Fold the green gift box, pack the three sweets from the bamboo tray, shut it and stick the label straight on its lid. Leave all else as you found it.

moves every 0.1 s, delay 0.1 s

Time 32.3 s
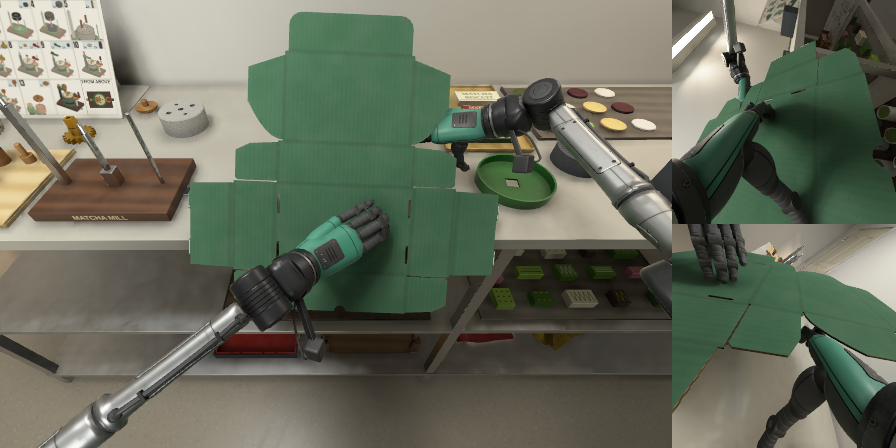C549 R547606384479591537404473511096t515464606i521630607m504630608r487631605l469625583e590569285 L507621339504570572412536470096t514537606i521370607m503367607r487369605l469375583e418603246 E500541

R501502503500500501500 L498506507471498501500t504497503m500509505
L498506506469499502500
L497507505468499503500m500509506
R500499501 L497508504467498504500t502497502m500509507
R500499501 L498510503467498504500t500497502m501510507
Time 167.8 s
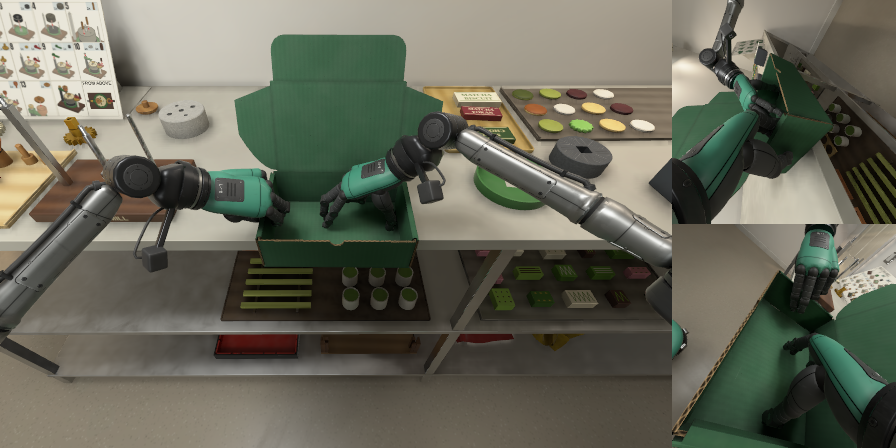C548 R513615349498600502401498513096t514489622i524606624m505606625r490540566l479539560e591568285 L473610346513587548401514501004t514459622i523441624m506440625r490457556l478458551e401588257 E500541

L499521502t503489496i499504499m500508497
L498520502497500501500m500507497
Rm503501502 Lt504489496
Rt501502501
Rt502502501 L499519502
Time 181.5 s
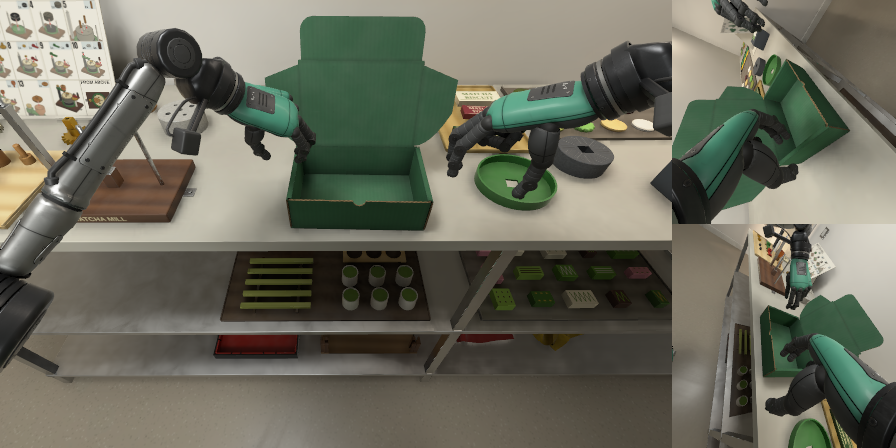C549 R555574329495600505416493553070t515504625i524590626m506589625r490540566l479539560e614571259 L479588363498594535400500493040t515480624i523426625m506426625r490460566l479461559e417575282 E500541

R529491467500512501500e520490452 L479488487482487491500
R516495482e509494474 L478488486481487491500
R505499494499502500500 L475488482483486492500
L470487473489486495500
R500500501 L467486464496487498500
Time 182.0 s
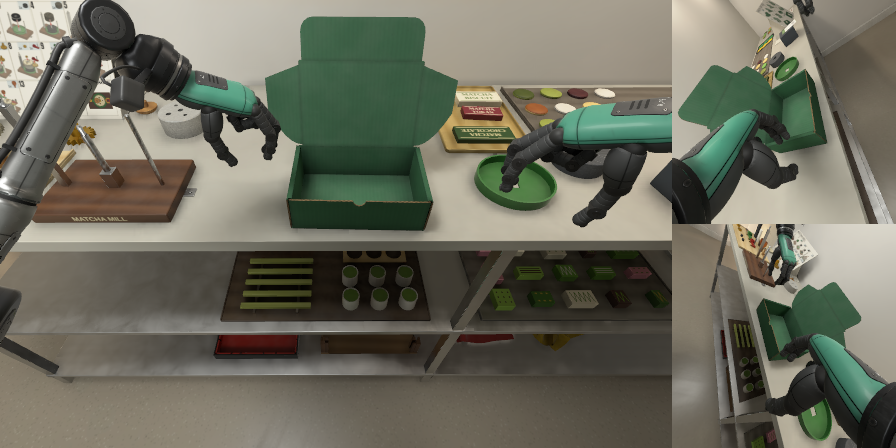C549 R565571318494600506424491564070t515504625i524590626m506589625r490540566l479539560e623567239 L466581351508600504407509464040t515480624i523426625m506426625r490460566l479461559e409575277 E500541

L467486458499488500500
L467486455499488501500
L467486455499488501500
L467487457500488501500
L467488457500488500500e474497453
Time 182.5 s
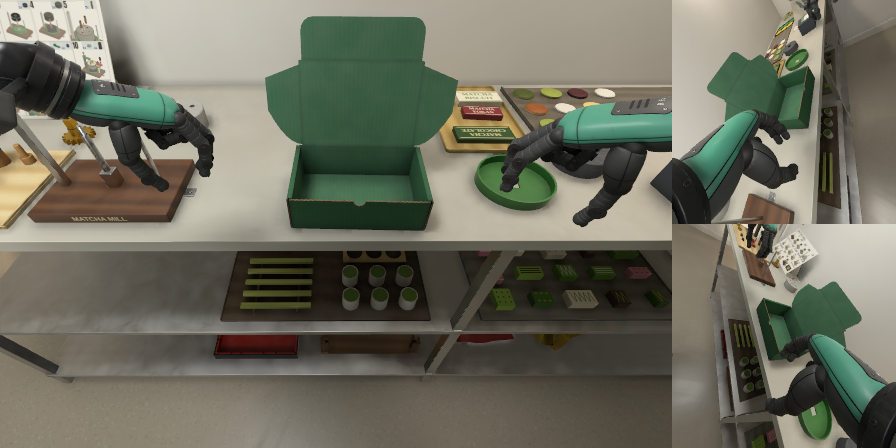C549 R565571318494600506424491564070t515504625i524590626m506589625r490540566l479539560e623567240 L450574331508600505416509446040t515480624i523426625m506426625r490460566l479461559e394576260 E500541

L472490463499489500500
L485494479
hold
L500500501
L500500501500500501500
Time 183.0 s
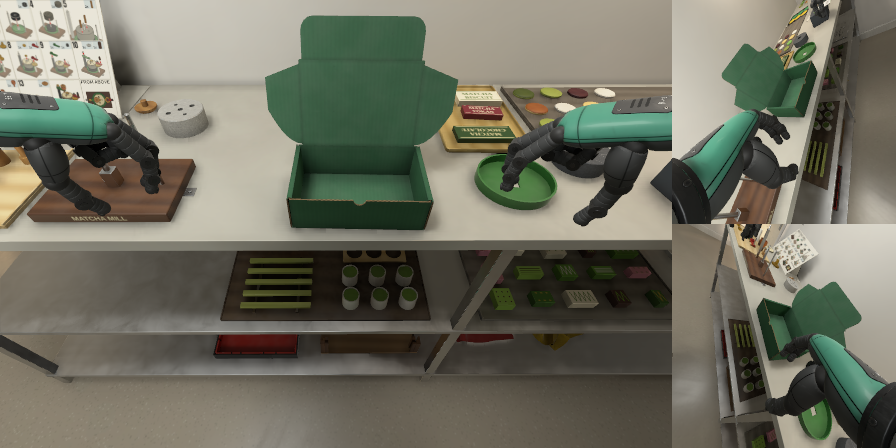C549 R565570318494600506424492564070t515504625i524590626m506589625r490540566l479539560e623567240 L440570319507600505424509436040t515480624i523426625m506426625r490460566l479461559e386575245 E500541

hold
hold
hold
hold
R500499500 L499500499
L499499498
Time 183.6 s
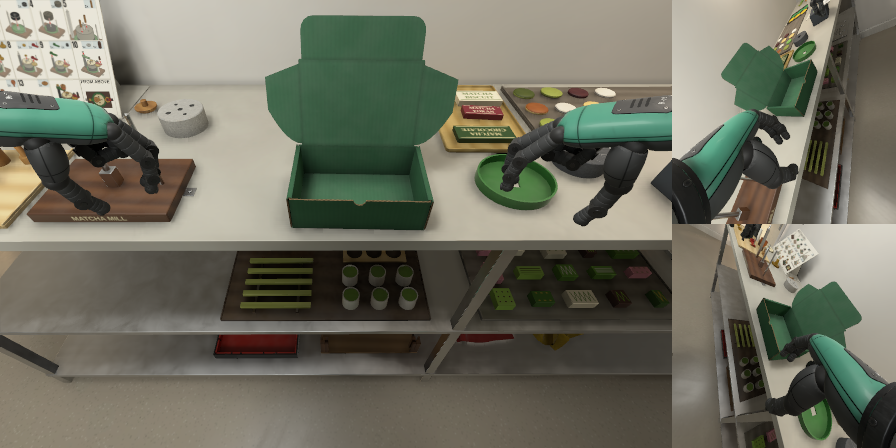C549 R565570318494600506424492564070t515504625i524590626m506589625r490540566l479539560e624567240 L440570319506600505424508436040t515480624i523426625m506426625r490460566l479461559e386575245 E500541

hold
hold
hold
hold
B500495505
B501487514
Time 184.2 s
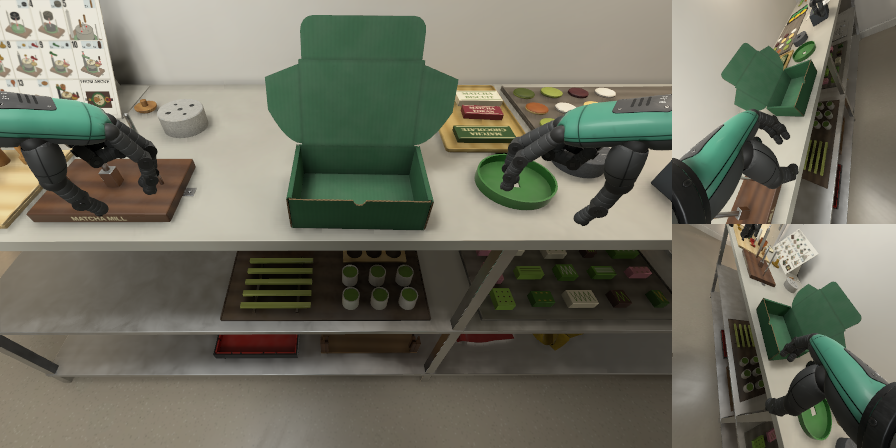C549 R565570318494600506424492564070t515504625i524590626m506589625r490540566l479539560e624567240 L440570319506600505424508436040t515480624i523426625m506426625r490460566l479461559e386575244 E500541

R502500500 B503478524
L504499500500500500500 B504469533
B505461542
B506453549
B507448556
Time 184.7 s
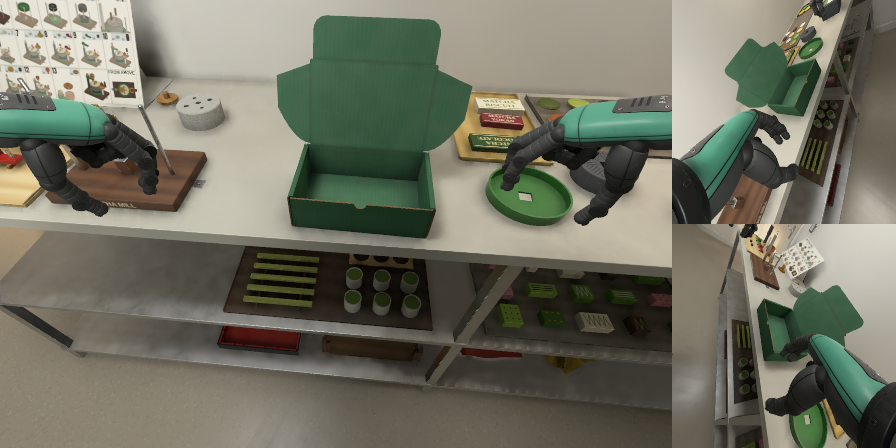C549 R565570318494600506424492564070t515504625i524590626m506589625r490540566l479539560e622567237 L440570319507600505424509436040t515480624i523426625m506426625r490460566l479461559e385575246 E500541

B508443561
B509440565
B510437567
B510437568
B510437568
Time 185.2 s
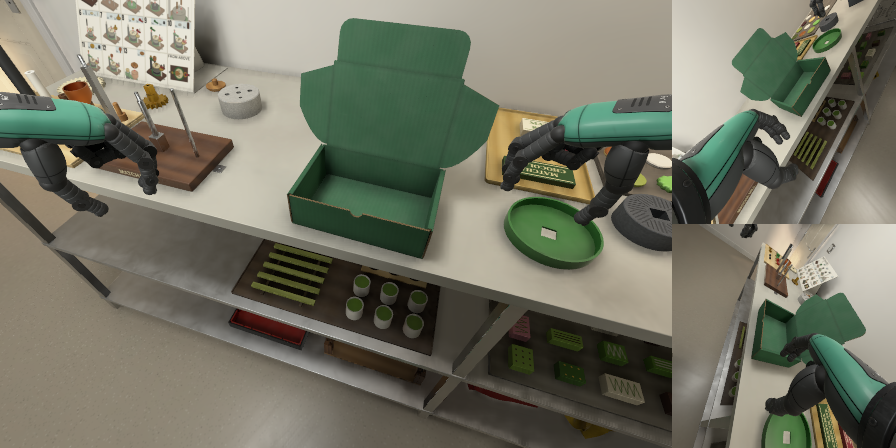C549 R565570318494600506424492564070t515504625i524590626m506589625r490540566l479539560e623567240 L440570319507600505424509436040t515480624i523426625m506426625r490460566l479461559e386575244 E500541

B509439566
B508443562
B507448556
B506454550
B505460542
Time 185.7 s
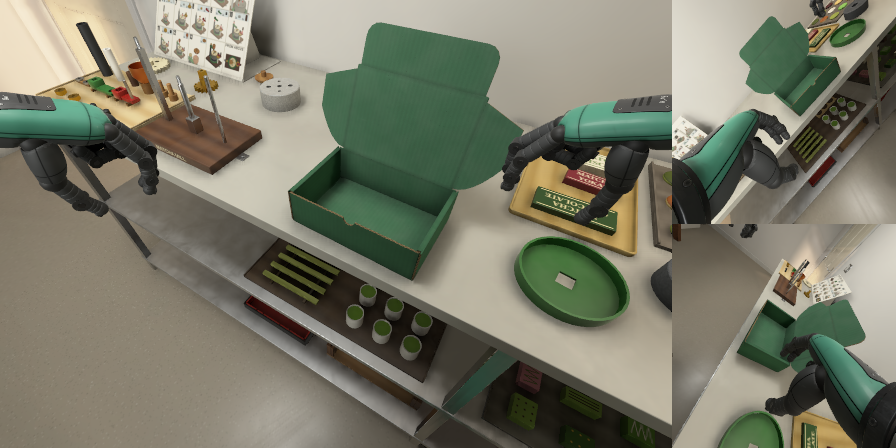C549 R565570318494600506424491564070t515504625i524590626m506589625r490540566l479539560e621567237 L440570319507600505424509436040t515480624i523426625m506426625r490460566l479461559e384575246 E500541

B504468534
B503477525
B501487515
R497499500500500500500
R497498499
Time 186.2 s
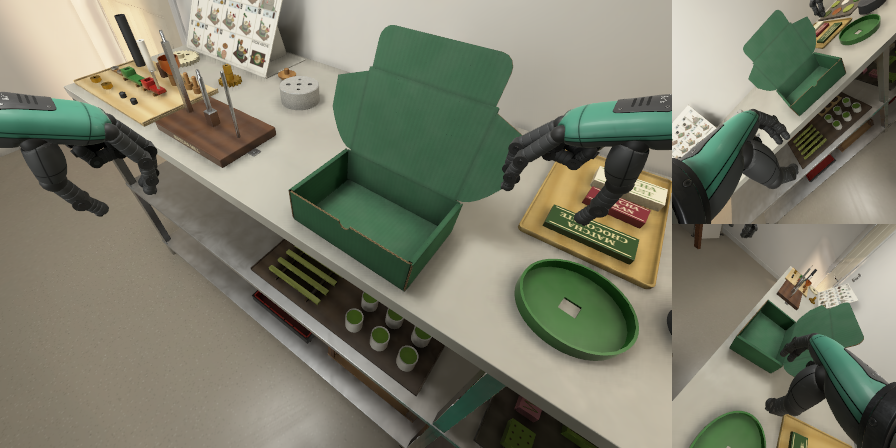C549 R565570318493600505424491564070t515504625i524590626m506589625r490540566l479539560e623567239 L440570319507600505424508436040t515480624i523426625m506426625r490460566l479461559e385575244 E500541

hold
hold
hold
hold
hold
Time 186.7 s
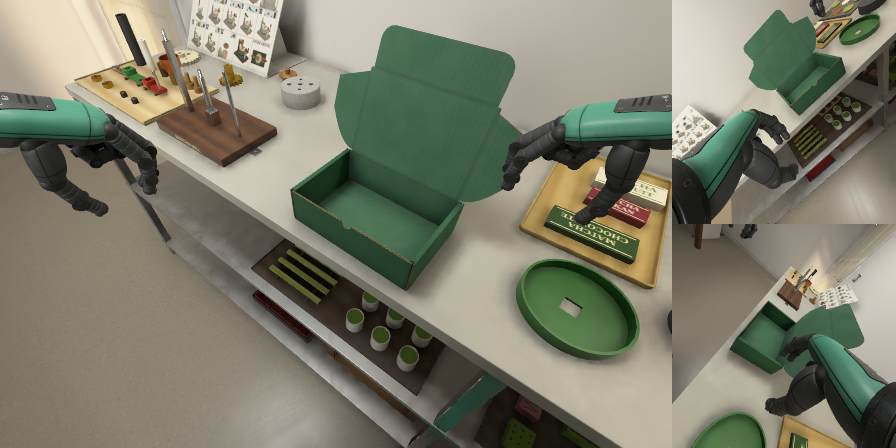C549 R565570318493600506424491564070t515504625i524590626m506589625r490540566l479539560e623567240 L440570319507600505424508436040t515480624i523426625m506426625r490460566l479461559e386575244 E500541

hold
R514507506499512500500
R529515513498525500500
R535518516498530500500
R535517516498531499500
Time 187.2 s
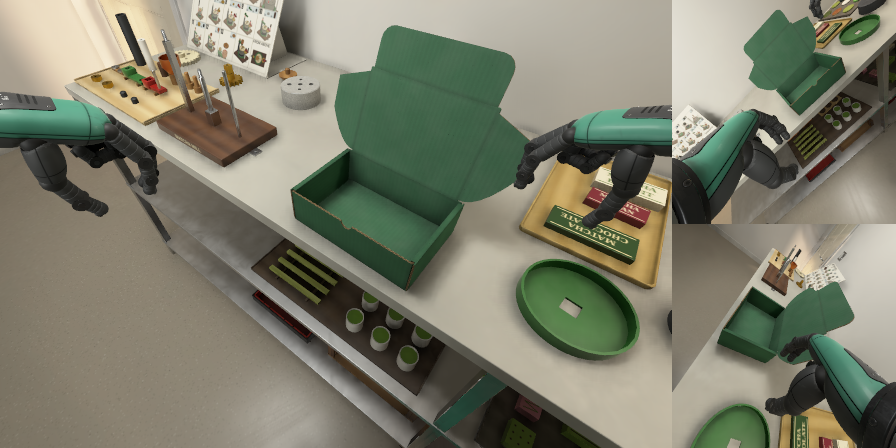C549 R573574322494600505440493580070t515504625i524590626m506589625r490540566l479539560e624568236 L440570319507600505424509436040t515480624i523426625m506426625r490460566l479461559e386575244 E500541

R535518517498531499500
R535518517499531499500
R535518517499531499500
R535518516498531499500
R535518517498531500500
